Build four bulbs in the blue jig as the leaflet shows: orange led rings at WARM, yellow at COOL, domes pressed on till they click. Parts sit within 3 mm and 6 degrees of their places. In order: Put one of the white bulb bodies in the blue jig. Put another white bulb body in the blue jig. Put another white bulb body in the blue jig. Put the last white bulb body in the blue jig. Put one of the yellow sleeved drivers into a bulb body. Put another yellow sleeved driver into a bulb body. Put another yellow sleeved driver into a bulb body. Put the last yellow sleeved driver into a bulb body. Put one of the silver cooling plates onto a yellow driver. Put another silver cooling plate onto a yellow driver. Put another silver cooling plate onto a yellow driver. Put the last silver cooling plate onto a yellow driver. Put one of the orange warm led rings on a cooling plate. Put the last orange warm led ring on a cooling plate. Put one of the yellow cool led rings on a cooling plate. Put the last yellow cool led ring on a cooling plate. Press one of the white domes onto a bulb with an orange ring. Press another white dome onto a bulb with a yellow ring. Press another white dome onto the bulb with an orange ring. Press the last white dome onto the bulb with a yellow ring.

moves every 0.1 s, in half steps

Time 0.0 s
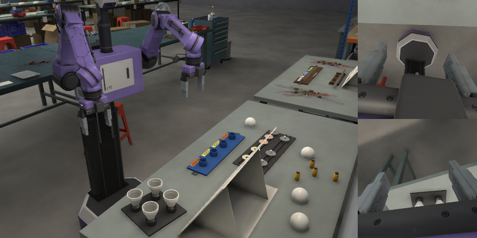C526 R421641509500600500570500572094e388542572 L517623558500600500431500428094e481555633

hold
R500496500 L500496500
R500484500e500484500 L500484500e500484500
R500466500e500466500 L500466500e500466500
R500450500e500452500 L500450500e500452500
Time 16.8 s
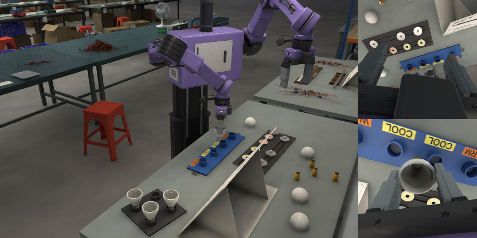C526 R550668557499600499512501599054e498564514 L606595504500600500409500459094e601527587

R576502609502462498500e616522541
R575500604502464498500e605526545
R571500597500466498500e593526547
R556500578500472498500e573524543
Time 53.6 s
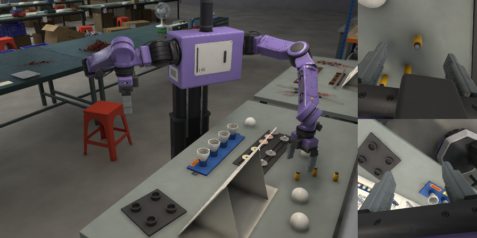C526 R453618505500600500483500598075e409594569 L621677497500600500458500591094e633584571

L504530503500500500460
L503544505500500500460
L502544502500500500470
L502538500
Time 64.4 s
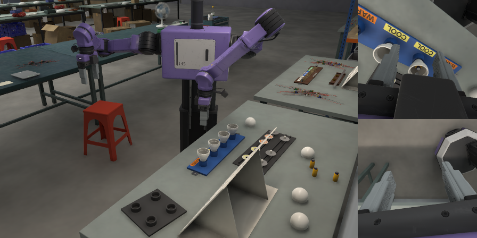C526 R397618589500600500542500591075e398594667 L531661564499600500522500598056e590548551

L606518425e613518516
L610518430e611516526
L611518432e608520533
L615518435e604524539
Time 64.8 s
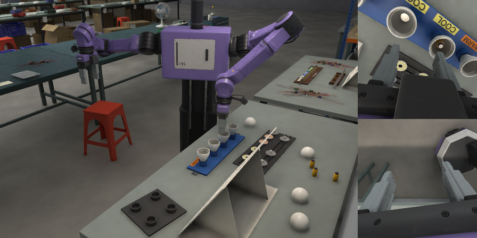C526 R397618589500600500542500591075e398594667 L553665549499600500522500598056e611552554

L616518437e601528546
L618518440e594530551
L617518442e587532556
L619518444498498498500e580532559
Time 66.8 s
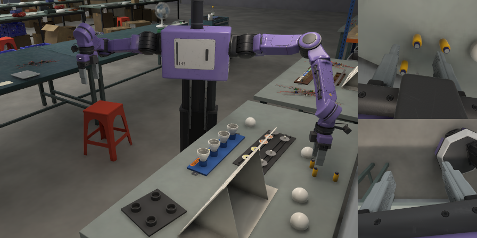C526 R397618589500600500542500591075e398594667 L642677505500600500521500598056e644575574

hold
hold
L502516498500500500472
L504530499
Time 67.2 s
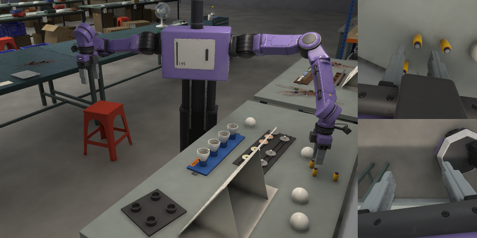C526 R397618589500600500542500591075e398594667 L642679505500600500521500598028e644575574

L504544501
L502544498
L500540500
L500528500
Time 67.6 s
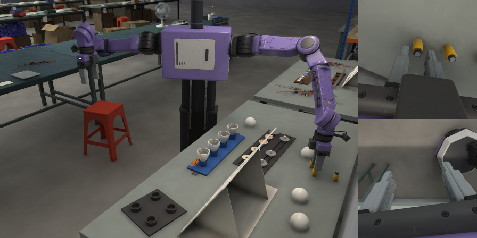C526 R397618589500600500542500591075e398594667 L643686505500600500521500598028e642578570

L500516502
hold
hold
hold
L500500498500500500480
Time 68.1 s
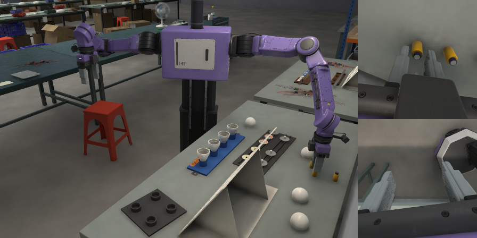C526 R397618589500600500542500591075e398594667 L643688505500600500521500598028e641578569

hold
hold
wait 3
L498480502
L493460503
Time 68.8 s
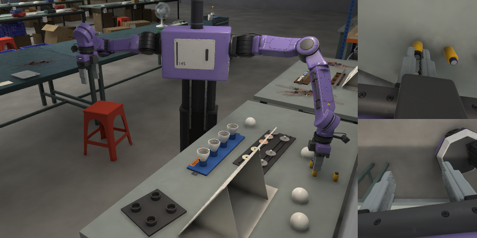C526 R397618589500600500542500591075e398594667 L643687505500600500522500598011e641578569

L476440508e522476535
L454434517
L422438523
L396446531
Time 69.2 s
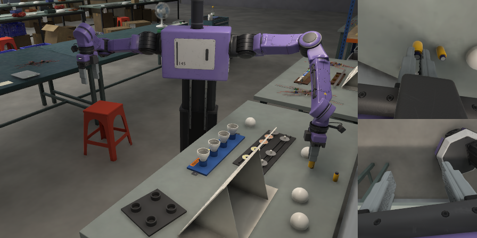C526 R397618589500600500542500591075e398594667 L635676507500600499521501598011e645573576

L379458533
L375468536e491470496
L372476538
L372480538
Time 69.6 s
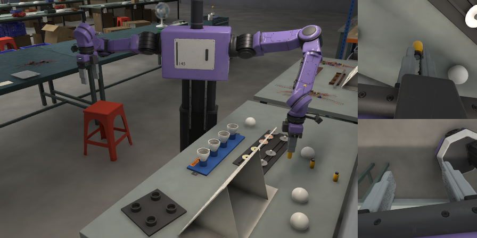C526 R397618589500600500542500591075e398594667 L613669513501600500521500598011e644567576

L371482536e462460464
L369484535e454462456
L368484531e445464450
L367484525
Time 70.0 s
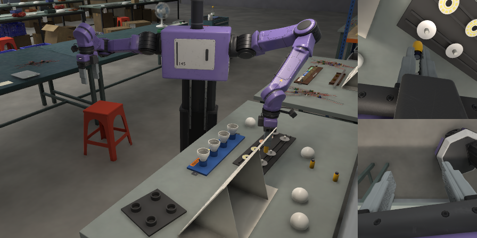C526 R397618589500600500542500591075e398594667 L590666519501600500521500598011e635560568

L366488516
L365490512500500502500
L364492510e405482443
L362492507e402490448
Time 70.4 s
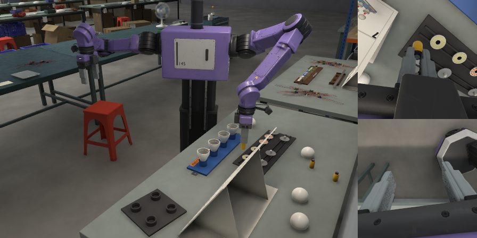C526 R397618589500600500542500591075e398594667 L566664522501600500521500598011e619554557

L362494507e399498452
L364494506
L366494506
L375494506
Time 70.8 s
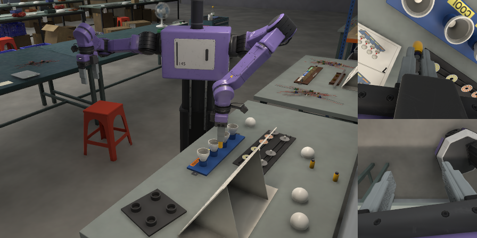C526 R397618589500600500542500591075e398594667 L545663523501600500521500598011e600553550

L399496507
L427498506
L461498502e475510493
L484500501
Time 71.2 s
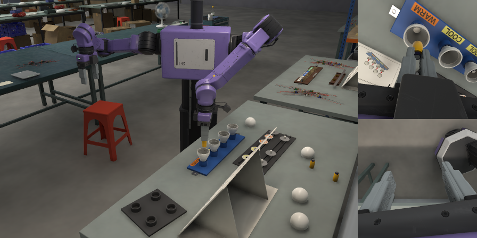C526 R397618589500600500542500591075e398594667 L527662525501600500521500598011e588554547

hold
hold
hold
L500512498
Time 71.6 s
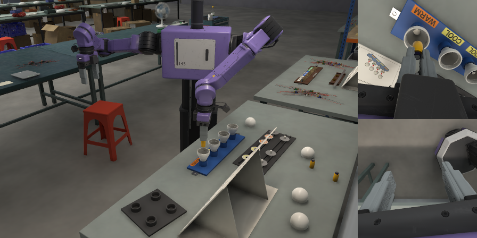C526 R397618589500600500542500591075e398594667 L527662524500600500521500598011e588554547

L503528496
L505550497
L502564498
L500564500
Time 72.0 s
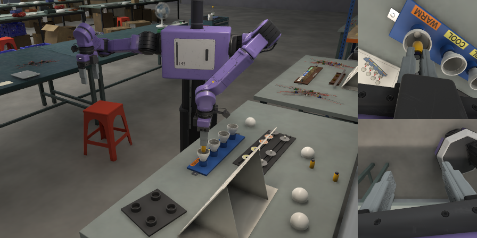C526 R397618589500600500542500591075e398594667 L527670524500600500521500598011e586559545

L500552500
L500538500
L500526500
L502516500
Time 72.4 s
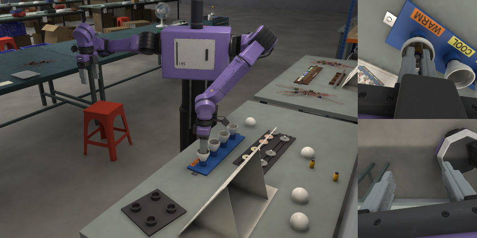C526 R397618589500600500542500591075e398594667 L527678524500600500521500598011e583563544

hold
hold
hold
L500498500500500500510
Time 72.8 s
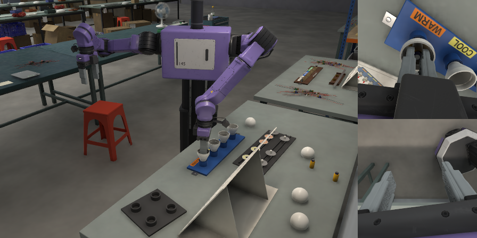C526 R397618589500600500542500591075e398594667 L527679524500600500521500598011e583564544

L500498500500500500504
L500496500
L500482500e512494502
L504466501500498500500
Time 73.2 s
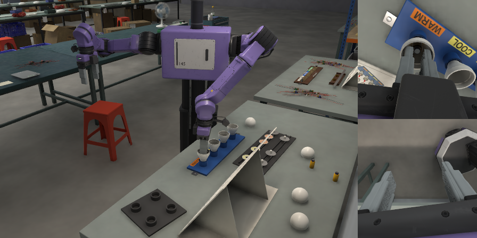C526 R397618589500600500542500591075e398594667 L527677524500600500521500598015e584563544

L518452500500494500500
L538446501500488500500
L571452500500484500500
L600462499500480500500e588464528
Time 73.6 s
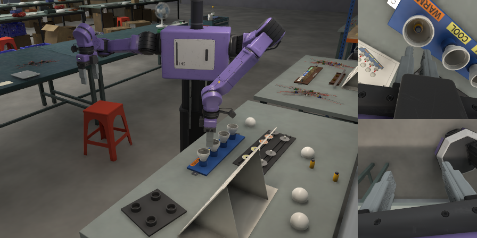C526 R397618589500600500542500591075e398594667 L536668524500600499514501599015e591556547

L623476498502480500500
L631486497502478500540
L633496498502480498540
L631500497500480498539e593498545
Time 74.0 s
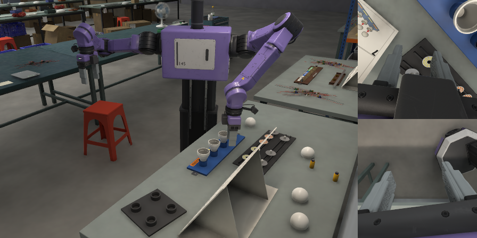C526 R397618589500600500542500591075e398594667 L559665523499600500501500600056e609552553

L631502495500480498500e594506549
L632504493500480498500e592512553
L633506489500482498500e583516555
L632508483500482498500e575522554
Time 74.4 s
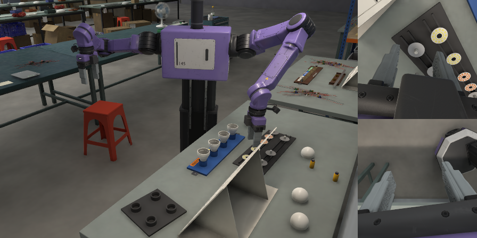C526 R397618589500600500542500591075e398594667 L582666521499600500489500599056e626554562

L629510474500484498500
L627512468500484498500
L628516462500484498500
L626518460500484498500e537536528
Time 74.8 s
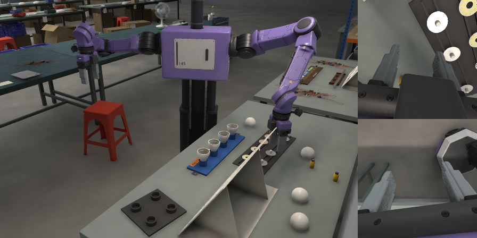C526 R397618589500600500542500591075e398594667 L605668515499600500479500598056e637559571

L627520458500486498500e533542521
L627520458500486498500e526542515
L626520460500488498500
L624520459500488498500
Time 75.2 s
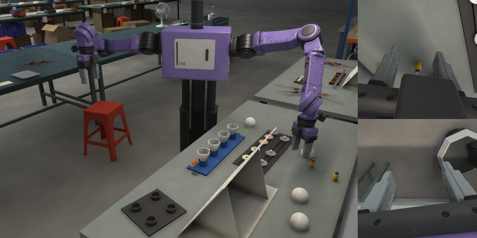C526 R397618589500600500542500591075e398594667 L628672507500600501471499596056e642566574

L624520459500488500500
L623520457498488500500
L620520458498490498500
L611518463498492498500
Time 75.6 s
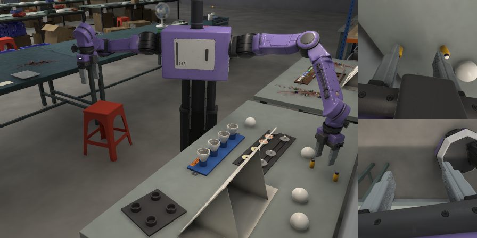C526 R397618589500600500542500591075e398594667 L649675500499600501464499593056e641573570

L589516471498494498500
L563512478
L533506486498498498500
hold
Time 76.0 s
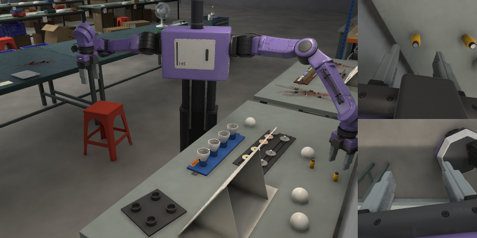C526 R397618589500600500542500591075e398594667 L660677496500600501462499593056e638579565

hold
hold
hold
L500516498500500500472
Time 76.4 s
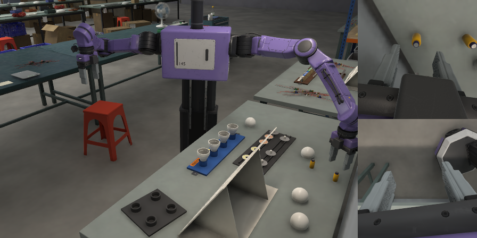C526 R397618589500600500542500591075e398594667 L660677496500600500462500592056e638579565

L501530496
L501544496
L500546498
L500540500
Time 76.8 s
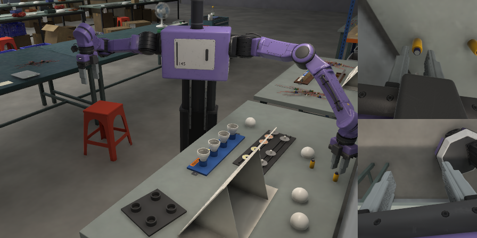C526 R397618589500600500542500591075e398594667 L660685496500600501462500593028e636584562

L500528500498500502500
L502514500
hold
hold
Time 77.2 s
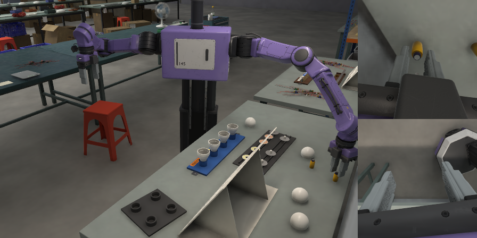C526 R397618589500600500542500591075e398594667 L660687496500600500462500593028e635587561

hold
L500500500500500500480
hold
hold
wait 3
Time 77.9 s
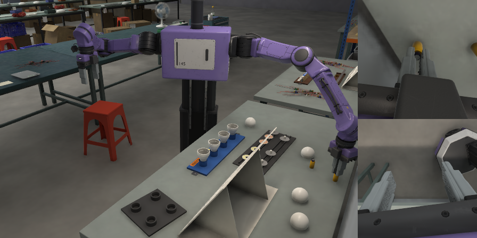C526 R397618589500600500542500591075e398594667 L660687496500600500462500593011e635587562

L498484500
L494464501
L476448509
L451442519e531442539
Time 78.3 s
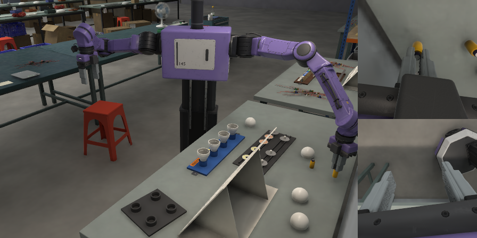C526 R397618589500600500542500591075e398594667 L659682496500600499462501592011e637582564

L420446531e533438547
L397450539502500500500e529442549
L383460544e519448538
L377468545e509456526
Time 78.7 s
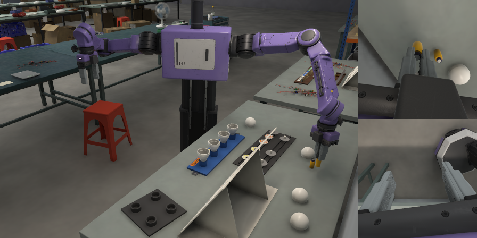C526 R397618589500600500542500591075e398594667 L640673503500600499462501592011e642571572

L375474545e499456516
L375476545e491456506
L375478547e482454497
L376482549e474454487
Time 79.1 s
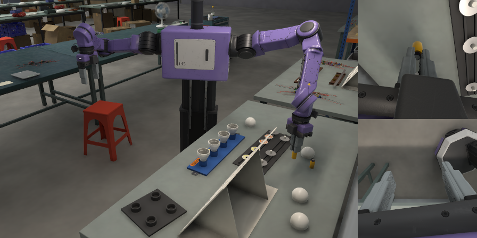C526 R397618589500600500542500591075e398594667 L617668511500600499462501592011e641563574

L375484547e465454479
L375486547e457458471
L375486547e451460468
L374486549502500500500e444460464
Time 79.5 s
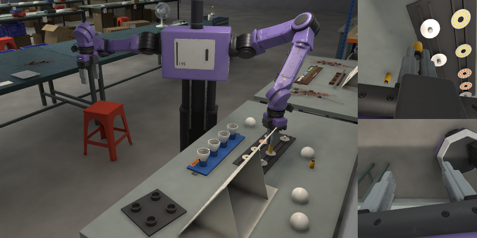C526 R397618589500600500542500591075e398594667 L595666520500600500462500592011e634555570

L372488548e434462461
L372488548e427464459
L374488549e422468460
L376488549e418470463
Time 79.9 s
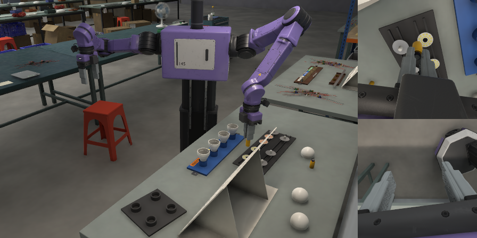C526 R397618589500600500542500591075e398594667 L572663529501600500462500592011e621548562

L379490554e411474466
L383494556e406478469
L385498555e403480473
L390500552e405490475
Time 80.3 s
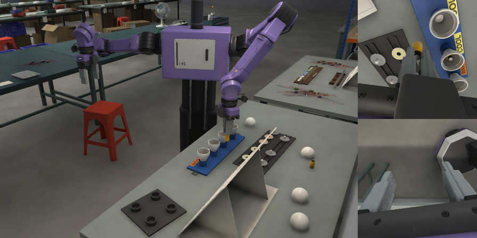C526 R397618589500600500542500591075e398594667 L554662537501600500462500592011e604543557

L409502539e422496483
L433502530e443500489
L464502515e471502494
Le488500498
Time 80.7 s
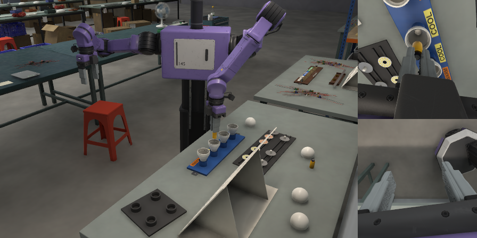C526 R397618589500600500542500591075e398594667 L541662544500600500462500592011e592542555

L498500502500498500500
hold
hold
L500514500
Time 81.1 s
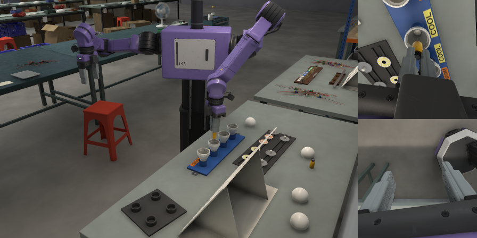C526 R397618589500600500542500591075e398594667 L541662544500600500461500592011e591542555

L502530500
L504550501e478528479
L502562500e472536474
L502560500
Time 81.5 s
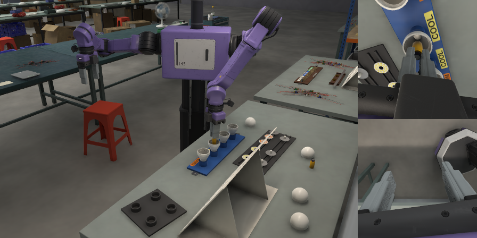C526 R397618589500600500542500591075e398594667 L541672544501600501461500592011e588546552

L500550500
L500536500
L500526502
L502514500
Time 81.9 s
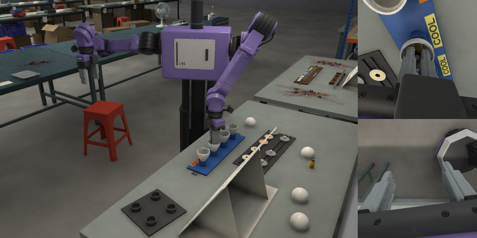C526 R397618589500600500542500591075e398594667 L541678544500600500461500592011e583551549

L500506500
hold
hold
L500500500500500500510
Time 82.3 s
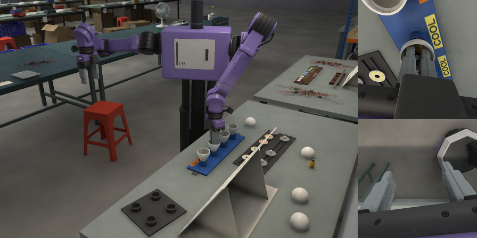C526 R397618589500600500542500591075e398594667 L541679544500600500461500592012e583551549

L500500500500500500504
L500498500
L502488500
L500472500
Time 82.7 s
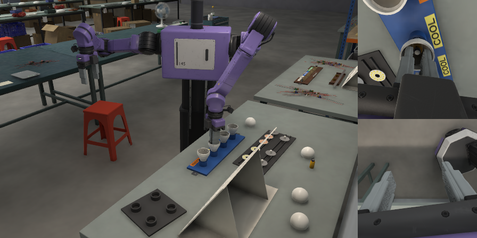C526 R397618589500600500542500591075e398594667 L541678544500600500461500592015e583551549

L500450500
L500432502e542462525
L502422502
L502424502500502500535
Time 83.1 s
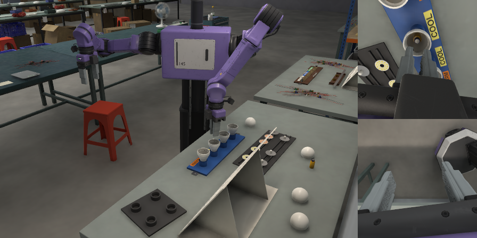C526 R397618589500600500542500591075e398594667 L541665544500600500461500592015e589544553

L502438500
L500456500
L498476500
hold
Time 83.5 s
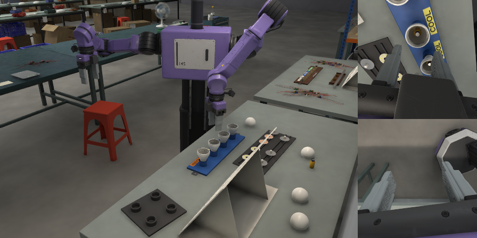C526 R397618589500600500542500591075e398594667 L541658544500600500462500592050e594539557

L500498500
hold
hold
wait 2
B498500505
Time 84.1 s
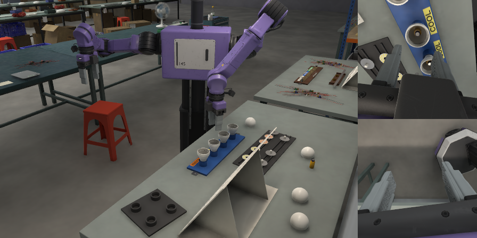C526 R397618589500600500542500591075e398594667 L541658544500600500462500592050e594539557

B491500518
B481499536
R506496503 B473499551
L507498507 B468498559
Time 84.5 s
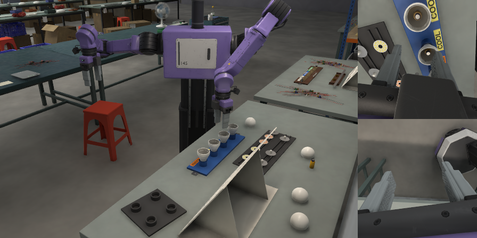C526 R403618583500600500533500594075e397594661 L551658552501600500453500588050e603539571

B468498559
B471499553
B479499538
R495504495 B489500522
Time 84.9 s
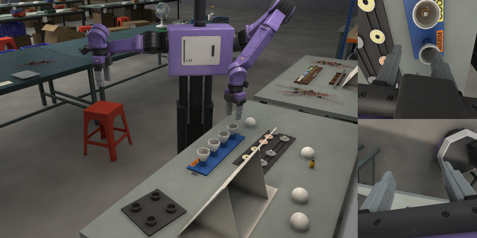C526 R416617578500600499518501598075e397594652 L567658570500600500440500580050e615539595

hold
R497502495 L497502493
R498502498
hold
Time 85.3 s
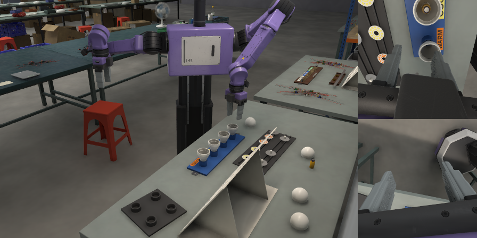C526 R416618576500600500517500598075e397594652 L567658570500600500439500579050e615539597

hold
hold
hold
hold
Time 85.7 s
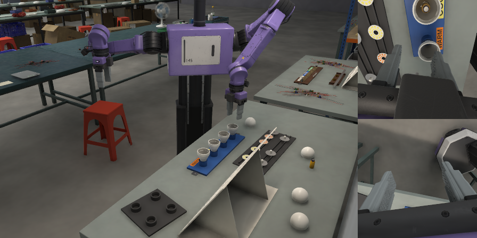C526 R417618577500600500517500599075e397594652 L567658570500600500439500579050e615539597

hold
hold
L502500500500500500506
L516504491
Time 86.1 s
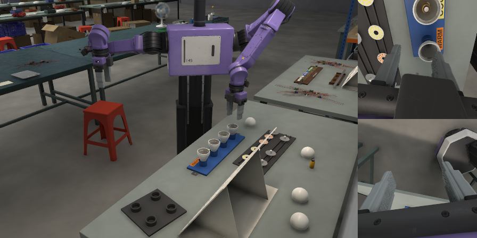C526 R417618576500600500517500599075e397594652 L567658570500600500439500579056e615539597

L532508480
L556514462
L577520450
L594524439e560540506
